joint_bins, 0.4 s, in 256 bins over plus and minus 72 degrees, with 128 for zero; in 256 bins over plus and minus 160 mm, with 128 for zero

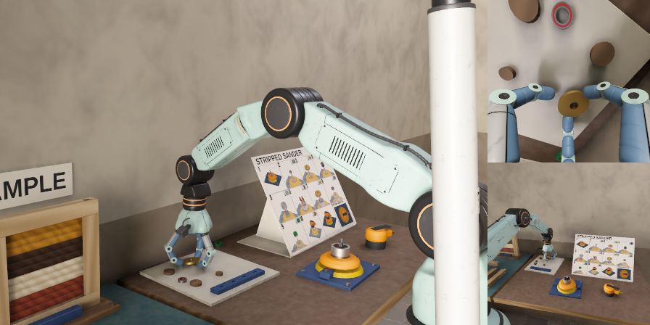R joints 8 55 63 1 55 -3, 626 -93 863, 1 0 -100, 99 -10 1, 48, tips 0 -31 135, 29 15 135, -29 15 134. Torso joints 288. Base. Camera -204 850 1365, 57 -80 -18, -81 -59 3

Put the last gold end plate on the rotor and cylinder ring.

128 126 132 128 126 128 60 128 128 128 128 128 128 128 128 128 128 128 128 128
